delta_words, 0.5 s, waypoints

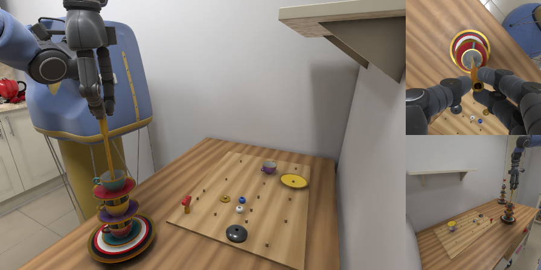R -217 100 451, -3 100 5, -22 -5 97, 2, tips 0 -13 176, 15 14 178, -15 10 178. Base. Camera 475, 0 35 94, 100 1 0

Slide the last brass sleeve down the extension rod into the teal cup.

R left 1 down 73 near 1 tipaway 2 tipright 9 close 2t500506498i500495499m500495498 B500500500
